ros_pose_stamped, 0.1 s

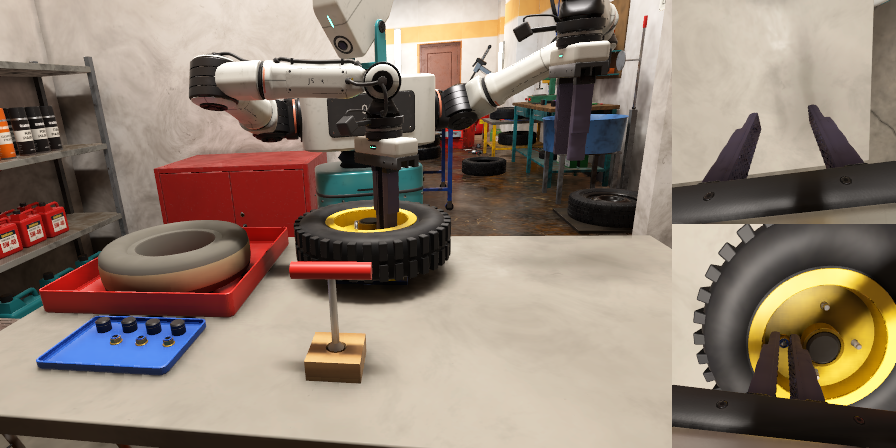R 415 -23 949, 1 0 -100, -90 -43 -1, 12. L 467 283 1078, 0 0 -100, -97 25 0, 62. Base. Camera 1179 -168 1197, -95 6 -29, 8 99 -6
right_pose: {position: {x: 0.4154, y: -0.0232, z: 0.9493}, orientation: {x: -0.845, y: 0.535, z: -0.002, w: 0.003}}
right_gripper: {position: 0.0120}
left_pose: {position: {x: 0.4674, y: 0.2827, z: 1.0780}, orientation: {x: 0.614, y: -0.789, z: -0.001, w: 0.000}}
left_gripper: {position: 0.0616}
base: {forward: 0.0000, left: 0.0000, turn_left: 0.000}

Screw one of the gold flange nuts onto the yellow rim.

right_pose: {position: {x: 0.4151, y: -0.0222, z: 0.9453}, orientation: {x: -0.687, y: 0.726, z: -0.001, w: 0.001}}
right_gripper: {position: 0.0086}
left_pose: {position: {x: 0.4681, y: 0.2827, z: 1.0779}, orientation: {x: 0.614, y: -0.789, z: -0.001, w: 0.001}}
base: {forward: 0.0001, left: 0.0000, turn_left: 0.000}
